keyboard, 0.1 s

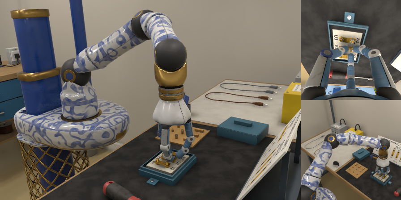R 39 354 650, 0 100 0, 55 0 -83, 15, tips 0 -15 147, 13 8 147, -13 7 147. Base. Camera 402, -2 31 95, 100 5 0

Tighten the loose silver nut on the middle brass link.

> q12
